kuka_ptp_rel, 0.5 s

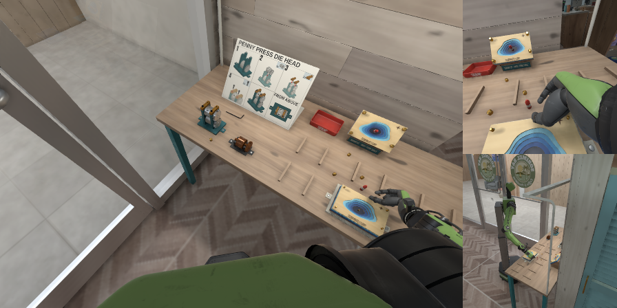R joints -35 57 67 3 129, 306 -594 56, 52 33 -79, 42 -90 -10, 12, tips 15 28 124, 16 66 124, 7 43 73, -10 40 65. Torso joints 901. Base. Head -8 58. Camera 118 -10 782, 53 -7 -85, -14 -99 0

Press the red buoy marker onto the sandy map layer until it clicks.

PTP_REL {A1 3.80, A2 -2.11, A3 -2.35, A4 0.89, A5 -3.93}
GRIP(14.6)
SET_thumb({thumb_x 0.1, thumb_y -2.3, thumb_z 1.1})
SET_index({index_x 0.0, index_y 2.0, index_z 1.0})
